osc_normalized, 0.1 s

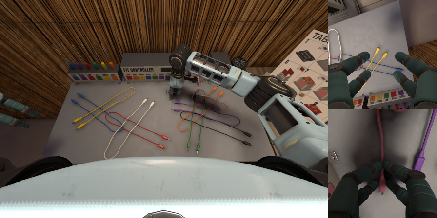R 483 -60 16, 0 0 -100, -98 18 0, 0, tips 18 -7 132, 19 8 132, -19 13 131, -19 -14 131. L 256 422 215, 0 0 -100, 30 95 0, 40, tips 19 28 131, 19 -28 131, -19 -28 131, -19 28 131. Base. Head 0 63. Camera 116 2 542, 45 0 -89, 0 -100 0

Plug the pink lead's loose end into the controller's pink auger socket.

[0.000, 0.000, 0.000, 0.000, 0.000, 0.000, 1.00, 0.000, 0.008, 0.000, 0.000, -0.009, 0.000, 0.000, 0.000, 0.000, 0.000, 0.000, 0.000, 0.000, 0.000, 0.000, 0.000, 0.000, 0.000, 0.29, 0.000, 0.000, 0.000, 0.000, 0.000, 0.000, 0.000, 0.000, 0.000, 0.000, 0.000, 0.000, 0.000, 0.000, 0.000, 0.000, 0.000]
